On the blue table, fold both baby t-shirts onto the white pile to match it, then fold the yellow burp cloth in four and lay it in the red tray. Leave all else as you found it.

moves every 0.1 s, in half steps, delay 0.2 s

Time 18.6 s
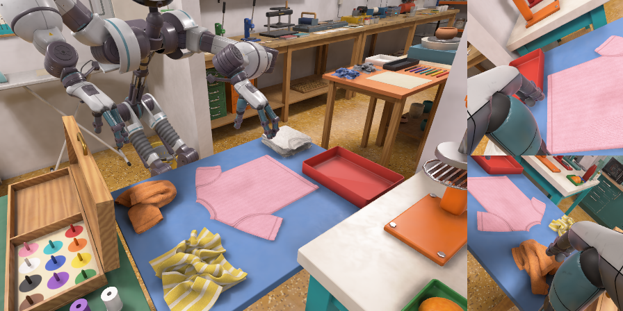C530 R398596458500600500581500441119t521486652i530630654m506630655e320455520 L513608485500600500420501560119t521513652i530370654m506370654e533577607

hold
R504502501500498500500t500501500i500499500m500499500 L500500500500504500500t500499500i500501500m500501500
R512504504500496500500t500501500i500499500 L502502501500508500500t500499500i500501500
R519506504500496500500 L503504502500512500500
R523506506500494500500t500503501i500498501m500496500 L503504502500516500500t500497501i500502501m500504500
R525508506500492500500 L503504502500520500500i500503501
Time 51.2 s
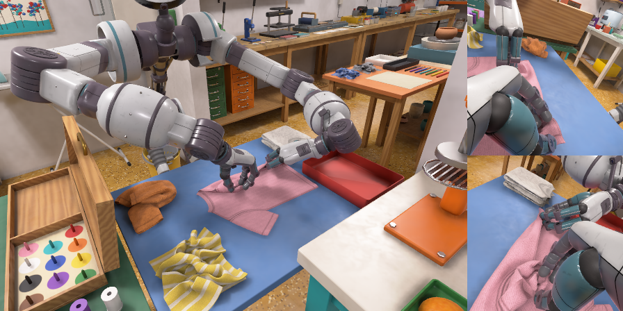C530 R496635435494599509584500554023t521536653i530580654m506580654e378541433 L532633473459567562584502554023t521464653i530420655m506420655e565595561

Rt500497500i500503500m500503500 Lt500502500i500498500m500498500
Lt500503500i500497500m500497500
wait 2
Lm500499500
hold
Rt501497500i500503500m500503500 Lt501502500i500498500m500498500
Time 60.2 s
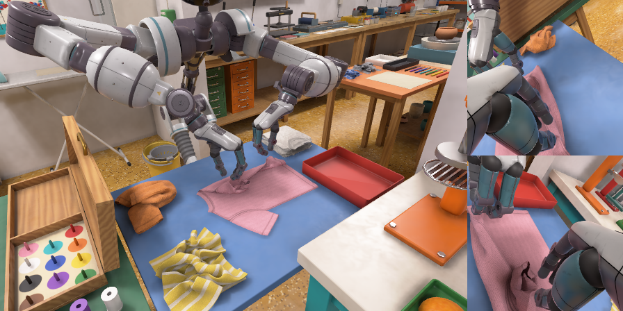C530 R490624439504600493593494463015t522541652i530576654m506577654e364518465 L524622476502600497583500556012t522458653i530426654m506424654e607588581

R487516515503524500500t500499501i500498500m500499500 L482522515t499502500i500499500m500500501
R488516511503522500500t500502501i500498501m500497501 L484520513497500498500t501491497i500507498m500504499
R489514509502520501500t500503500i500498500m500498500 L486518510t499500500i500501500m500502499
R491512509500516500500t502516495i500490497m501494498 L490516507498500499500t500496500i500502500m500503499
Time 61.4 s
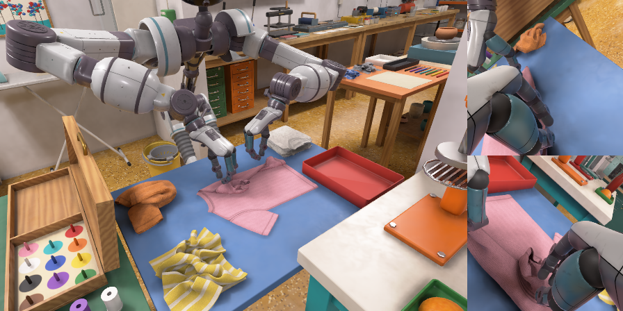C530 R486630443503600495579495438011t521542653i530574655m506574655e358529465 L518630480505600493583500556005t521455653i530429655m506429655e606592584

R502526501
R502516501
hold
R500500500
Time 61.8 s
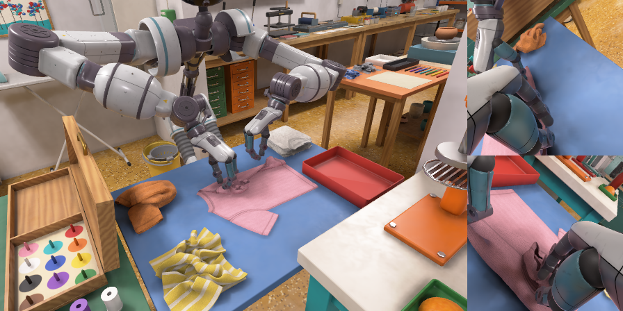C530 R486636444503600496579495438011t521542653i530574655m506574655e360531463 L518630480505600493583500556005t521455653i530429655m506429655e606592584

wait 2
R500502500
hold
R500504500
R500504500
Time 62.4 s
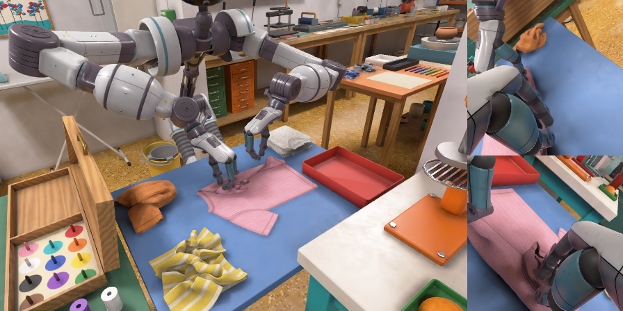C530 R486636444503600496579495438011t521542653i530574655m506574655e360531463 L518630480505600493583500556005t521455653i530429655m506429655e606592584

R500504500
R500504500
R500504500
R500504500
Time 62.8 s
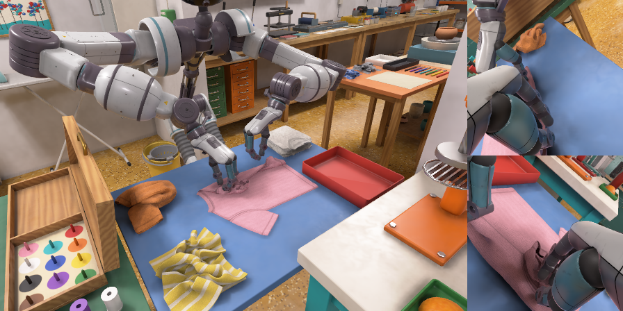C530 R486637444503600496579495438011t521542653i530574655m506574655e361532463 L518630480505600493583500556005t521455653i530429655m506429655e606592584

hold
R500502500
R500502500
hold
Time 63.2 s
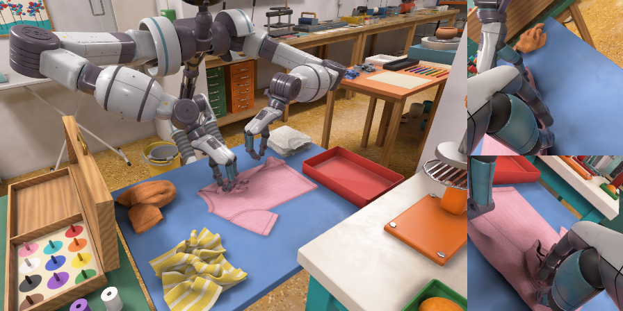C530 R486637444503600496579495438011t521542653i530574655m506574655e361532463 L518630480505600493583500556005t521455653i530429655m506429655e606592584

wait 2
Rt500498500i500502500m500502500
R503502500t500497500m500503500
R505502496t500498500m500502500
R505504496t500496500i500504500m500504500
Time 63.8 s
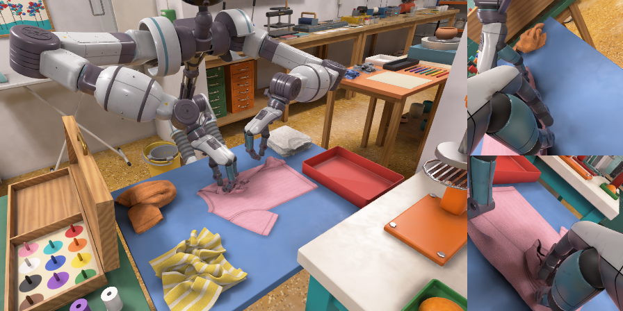C530 R486638444503600496579495438013t521541653i530575655m506575655e361532463 L518630480505600493583500556005t521455653i530429655m506429655e606592584

R505504496i500502500m500502500
R505504496t501494501i500505500m500505500
R505504496t501496501i500502500m500502500
R505504496t501493501i500506500m500505500
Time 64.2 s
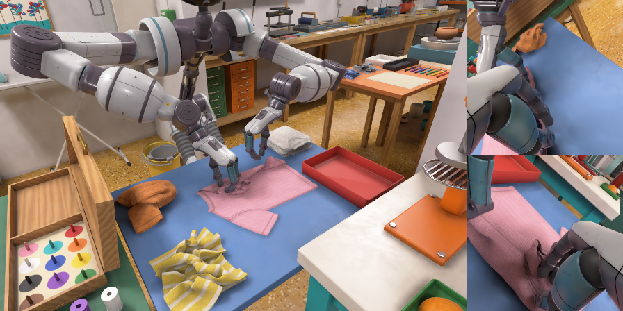C530 R487638443503600496579495438020t520537653i530578654m506578654e362532462 L518630480505600493583500556005t521455653i530429655m506429655e606592584

R503504495t502496500i500502500m500502500
R503504495t502493500i500504500m500505500
R505504496t502496500i500501500m500501500
Rt502494500i500504500m500504500
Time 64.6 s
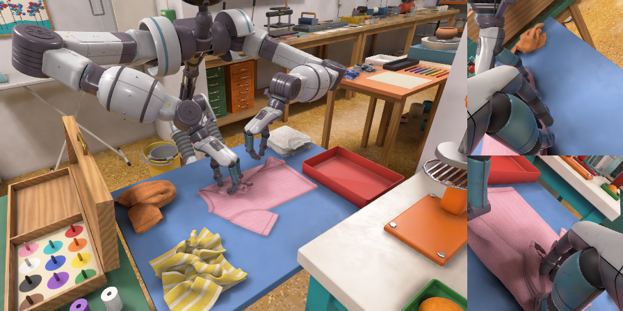C530 R488638442503600496579495438029t521532653i530582654m505582654e364531462 L518630480505600493583500556005t521455653i530429655m506429655e606592584

R504504498i500502500
R505504496t502493500i500505500m500506500
R505504496t502495500i500503500m500503500
R502504497t502493500i500506500m500505500
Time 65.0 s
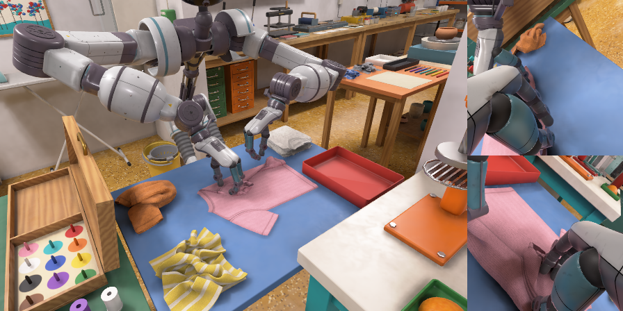C530 R489638441503600496579495438038t521527653i530585654m505586654e365531461 L517630480505600493583500556005t521455653i530429655m506429655e606592584

R502504497t502495500i500503500m500503500
R505504496t501493500i500506500m500506500
R505504496i500503500m500503500
R504504498t501493500i500505500m500505500
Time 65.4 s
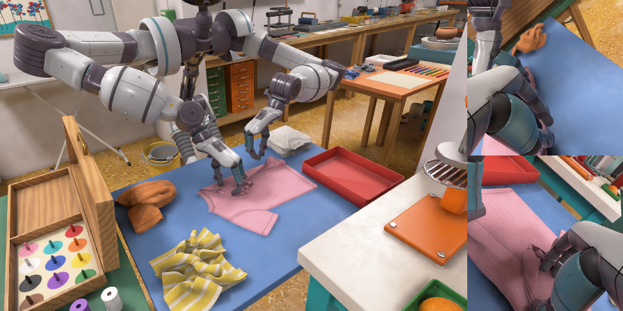C530 R490638440503600496579495439048t522522653i530591654m505591654e366531461 L518630480505600493583500556005t521455653i530429655m506429655e606592584

R502504497m500503500
R502504497t501493500i500507500m500506500
R504504498t501496501i500505500m500502500
R504504498t501493501i500508500m500505500
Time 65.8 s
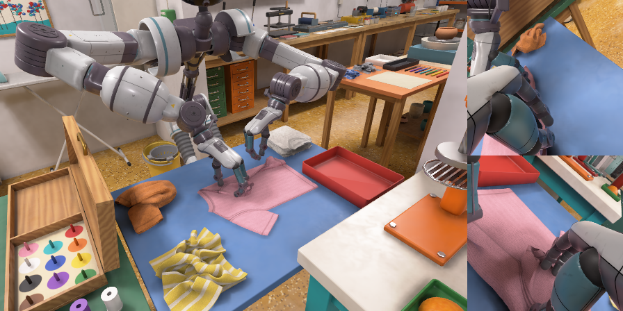C530 R491638440503600496579495438058t522516652i530595654m505596654e367530460 L518630480505600493583500556005t521455653i530429655m506429655e606592584

R504504498t501496501m500502500
R504506498t501493500i500509500m500505500
R502506497t500495500i500506500m500503500
R502504497t501492500i500508500m500506500
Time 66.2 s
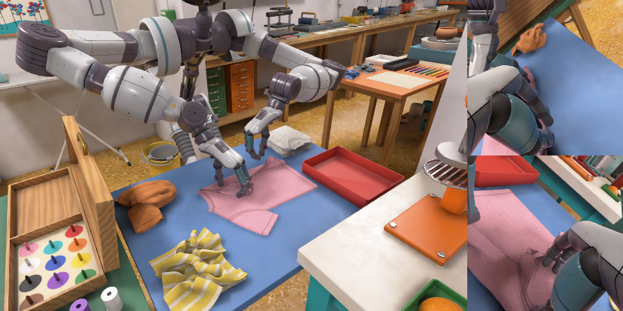C530 R492638439503600496579495438069t522512653i530602654m505600654e368530460 L518630480505600493583500556005t521455653i530429655m506429655e606592584

R503504495t501494500m500503500
R505504496t501492499i500504500m501505500
R504506498i500500501
R502504497t500492499i500502500m500507500
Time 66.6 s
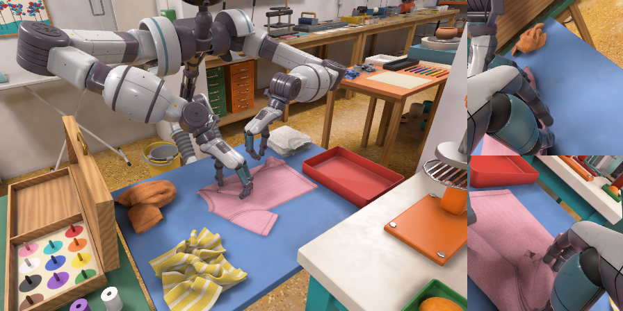C530 R493638438503600496579495438081t522506653i530610654m505605654e370530459 L518630480505600493583500556005t521455653i530429655m506429655e606592584

R502504497t500495500i499500500m500504500
R504504498t500493500i500504500m500506500
R504504498t500496500i500502500m500503500
R502504497t500494500i500505500m500505500
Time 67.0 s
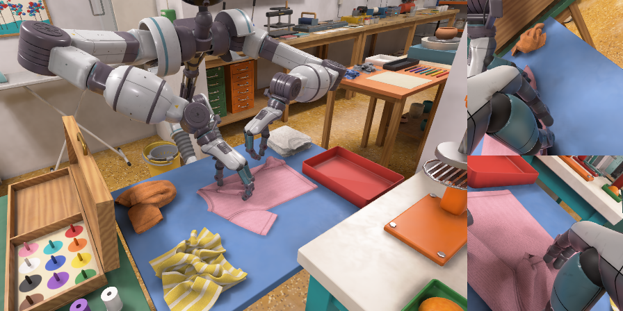C530 R494638437503600496579495438091t522500653i529612655m506612654e371530459 L518630480505600493583500556005t521455653i530429655m506429655e606592584

R502504497t500496500i500502500m500502500
R505504496t500494500i500505500m500505500
R505504496t500497500i500503500m500503500
R503504495t501495500i500505500m500506500
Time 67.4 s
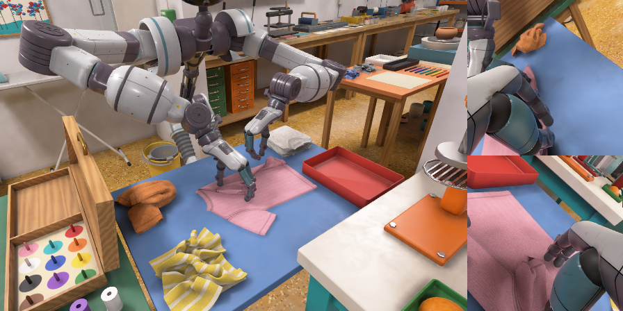C530 R495638437503600496579495438101t521494653i530616655m506616654e372529458 L518630480505600493583500556005t521455653i530429655m506429655e606592584

R502502497t501495499i500505500m500506500
R501504498t501497499
Rt501499500i500502500
Rt501500500
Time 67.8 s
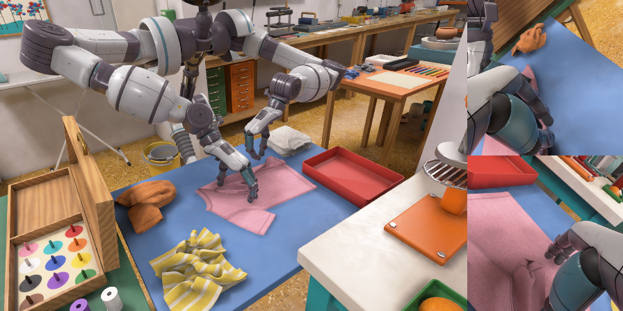C530 R496638436502600496579496438113t521489652i530623655m506623654e373529458 L518630480505600493583500556005t521455653i530429655m506429655e606592584

Rt501501501
Rt501502501
hold
Rt501503501
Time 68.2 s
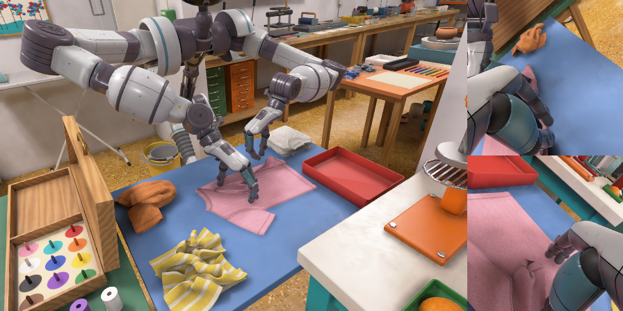C530 R496638436502600496579496438115t521489653i530624655m506624654e373529458 L518630480505600493583500556005t521455653i530429655m506429655e606592584

hold
Rt501503501
L500502500
L498510499496502499500
Rt500503500 L498518496494502498500
Rt500504500 L501520496495500497500
